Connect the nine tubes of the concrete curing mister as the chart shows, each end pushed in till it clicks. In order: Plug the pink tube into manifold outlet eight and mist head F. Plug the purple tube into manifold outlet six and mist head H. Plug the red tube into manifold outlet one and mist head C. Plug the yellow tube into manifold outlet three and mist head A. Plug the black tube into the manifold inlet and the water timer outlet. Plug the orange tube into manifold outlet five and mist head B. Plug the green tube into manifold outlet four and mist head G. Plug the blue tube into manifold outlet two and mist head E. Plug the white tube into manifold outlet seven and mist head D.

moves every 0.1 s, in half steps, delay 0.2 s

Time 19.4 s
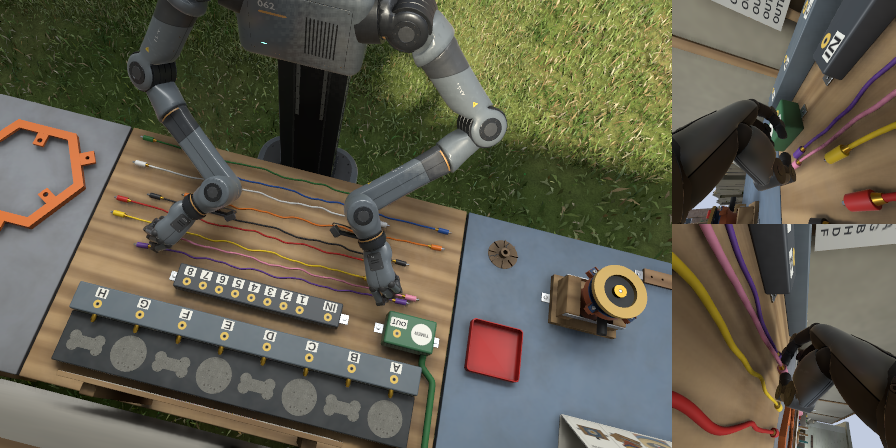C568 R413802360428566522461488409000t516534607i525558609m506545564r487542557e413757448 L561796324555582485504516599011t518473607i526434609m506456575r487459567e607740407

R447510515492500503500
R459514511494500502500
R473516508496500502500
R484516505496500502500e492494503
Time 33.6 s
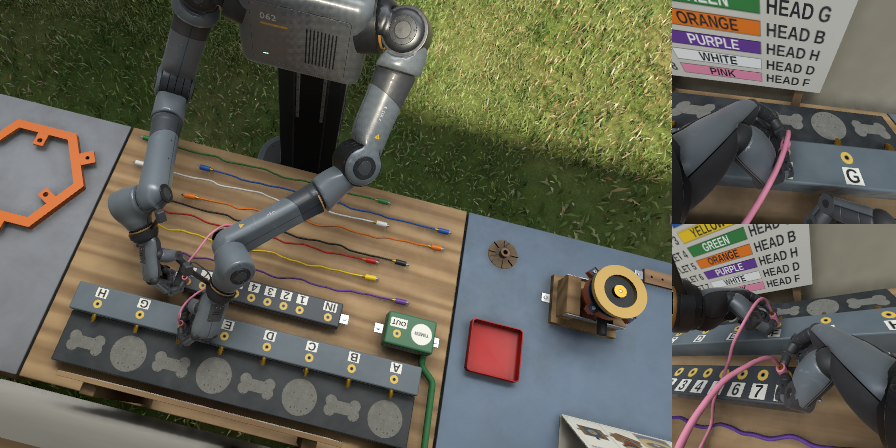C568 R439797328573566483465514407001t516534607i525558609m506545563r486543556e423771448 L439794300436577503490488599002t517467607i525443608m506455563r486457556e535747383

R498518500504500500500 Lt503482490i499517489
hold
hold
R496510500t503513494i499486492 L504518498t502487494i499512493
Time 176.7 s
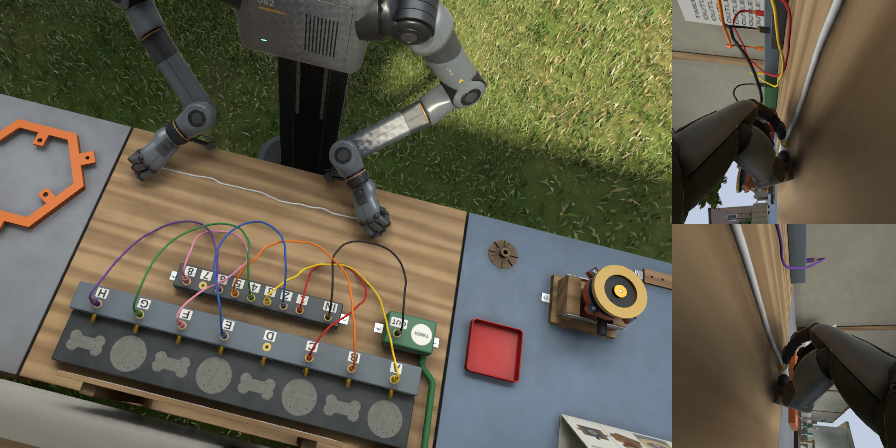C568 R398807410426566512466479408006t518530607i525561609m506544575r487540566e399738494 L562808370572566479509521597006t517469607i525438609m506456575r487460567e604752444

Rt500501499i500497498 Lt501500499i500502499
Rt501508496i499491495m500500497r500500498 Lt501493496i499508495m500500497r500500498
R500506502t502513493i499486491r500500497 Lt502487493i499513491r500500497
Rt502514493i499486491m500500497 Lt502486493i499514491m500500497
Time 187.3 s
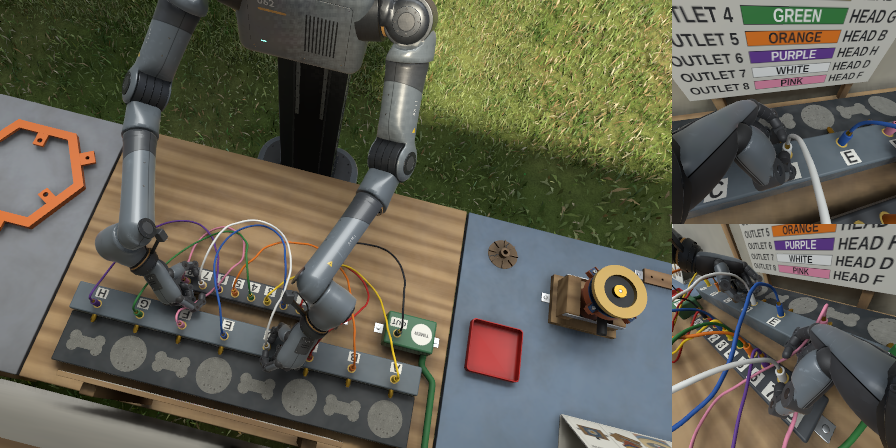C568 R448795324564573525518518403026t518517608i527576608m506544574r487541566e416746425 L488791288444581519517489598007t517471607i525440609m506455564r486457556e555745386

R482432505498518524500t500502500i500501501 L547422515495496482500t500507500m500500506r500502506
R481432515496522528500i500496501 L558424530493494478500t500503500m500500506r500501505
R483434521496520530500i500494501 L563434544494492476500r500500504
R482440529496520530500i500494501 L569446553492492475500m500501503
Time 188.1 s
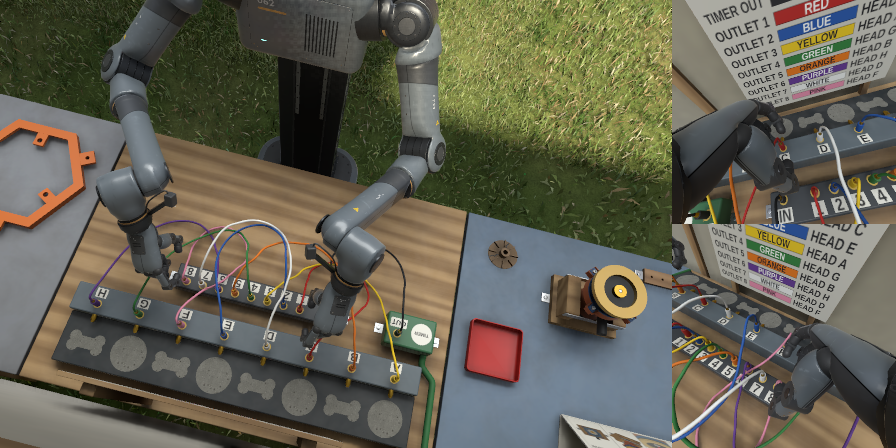C568 R438769331538592508486514402026t518517608i527575609m506544575r487541566e404744437 L512765300467594506506496600025t517482608i527425609m506456574r487460566e574749394

R478468559498520530500 L576478563494494474500
R478474561498522530500 L578482563494494474500
R476478561498522530500 L578484561494492474500
R474482562498520530500 L578486561494492474500
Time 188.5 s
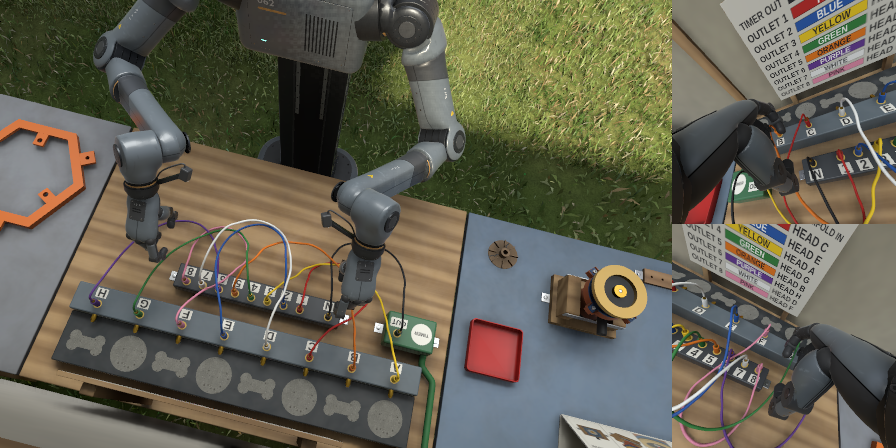C568 R433761343519598500468506405026t518517608i527575609m506544575r487541566e399743445 L529760313485599499500501600025t517482608i527425609m506456574r487460567e587750402

R472486562500520530500 L576488559494494476500
R474490556500516524500 L567492552497496482500
R477492547501512518500 L555494542499496488500
R480498537501506510500 L542496529
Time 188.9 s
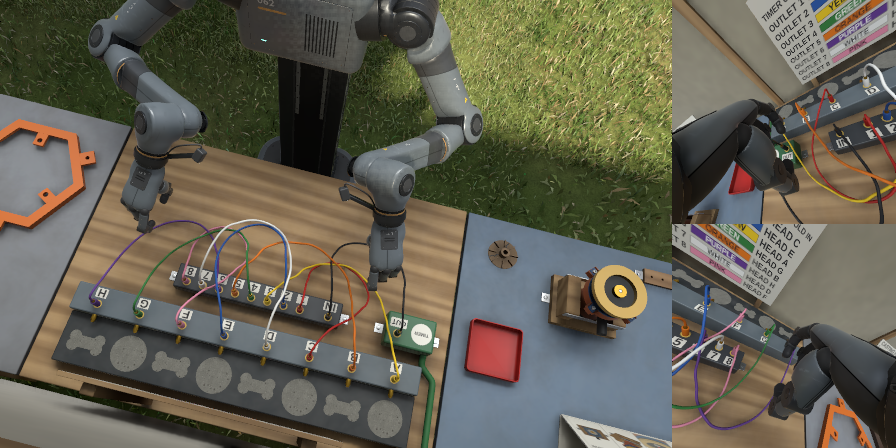C568 R427757356497600496453496412026t518517608i527575609m506544575r487541566e396741452 L546756326503600493495507600025t517482608i527425609m506456574r487460567e598750413

R482500529e488488527 L529498520
R489500517 L517500511
R495500508 L508500505
R498500502
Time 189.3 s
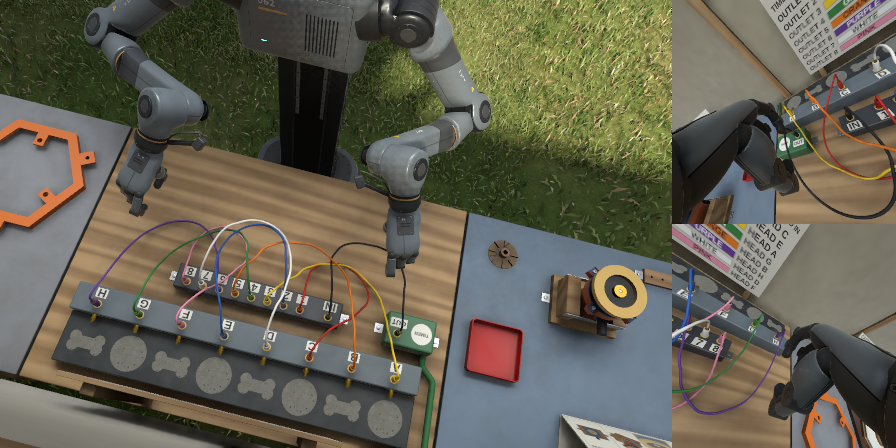C568 R423756363491600496450492414026t518517608i527575609m506544575r487541566e393740459 L554756331507600493494508600025t517482608i527425609m506456574r487460567e604749421

L502502500
hold
hold
hold
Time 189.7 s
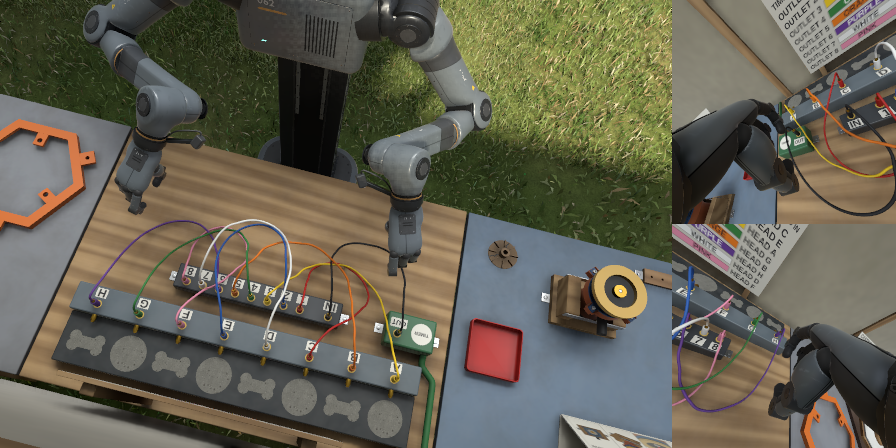C568 R422756364491600497450493413026t518517608i527575609m506544575r487541566e393739460 L556756332507600493494508600025t517482608i527425609m506456574r487460567e604748422

hold
hold
L500498502
L500498502
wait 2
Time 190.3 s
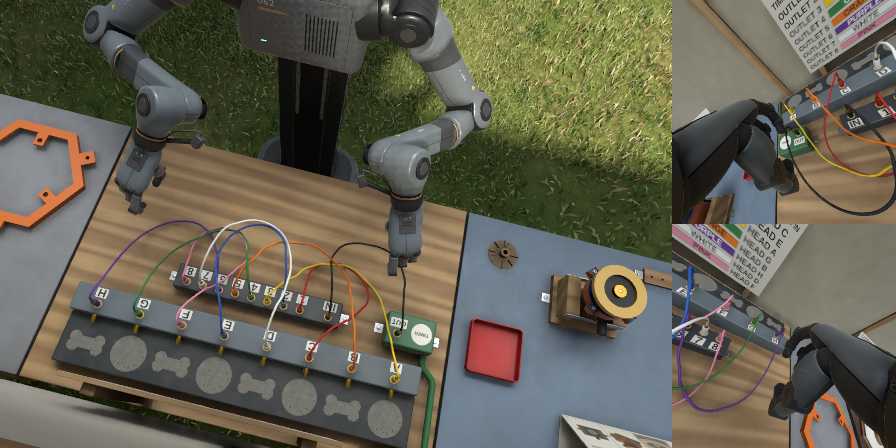C568 R422756364491600497450493413026t518517608i527575609m506544575r487541566e393739460 L556756332507600493494507600025t517482608i527425609m506456574r487460567e604748422

hold
hold
hold
hold
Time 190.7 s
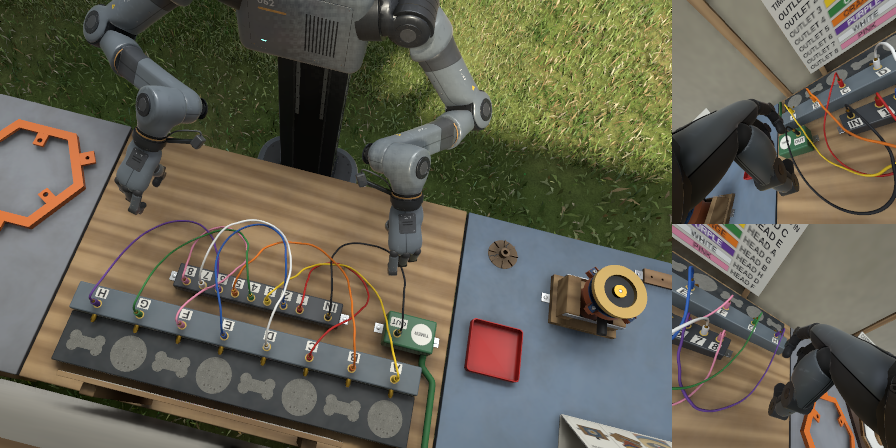C568 R422756364491600497450493413026t518517608i527575609m506544575r487541566e393739460 L556756332507600493494507600025t517482608i527425609m506456574r487460567e604748422

hold
hold
hold
hold
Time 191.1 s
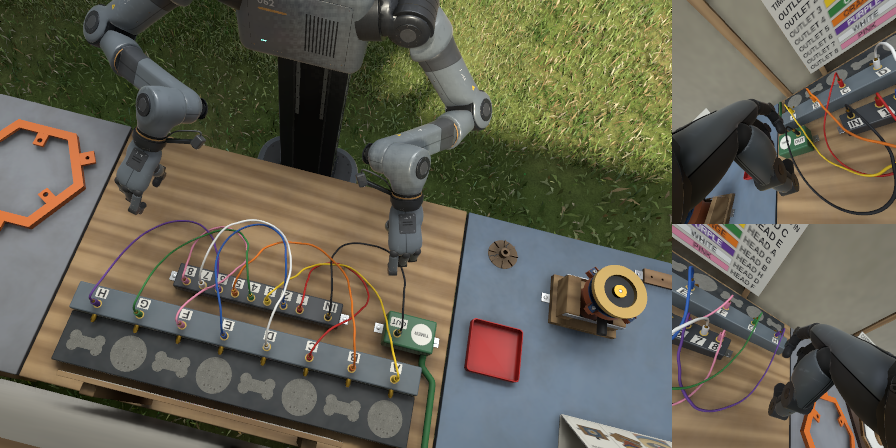C568 R422756364491600497450493413026t518517608i527575609m506544575r487541566e393739460 L556756332507600493494507600025t517482608i527425609m506456574r487460567e604748422

done
